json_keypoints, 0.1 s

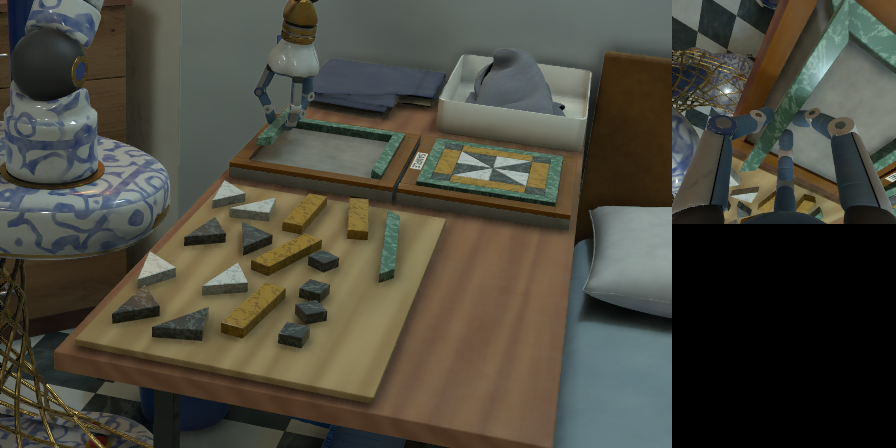R 337 346 76, -10 0 -99, 99 0 -10, 22, tips 0 -22 147, 14 11 145, -14 11 145. Base. Camera 831 -1498 723, -19 90 -40, 97 24 7
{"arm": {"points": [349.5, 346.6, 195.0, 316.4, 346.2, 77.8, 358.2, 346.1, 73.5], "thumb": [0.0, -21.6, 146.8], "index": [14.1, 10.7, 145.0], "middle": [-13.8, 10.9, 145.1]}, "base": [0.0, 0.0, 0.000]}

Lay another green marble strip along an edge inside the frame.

{"arm": {"points": [338.4, 359.2, 189.7, 311.8, 359.2, 71.8, 339.1, 359.4, 68.9], "thumb": [0.0, -13.7, 143.8], "index": [11.2, 6.6, 143.1], "middle": [-10.3, 6.5, 143.2]}, "base": [0.0, -0.1, 0.000]}
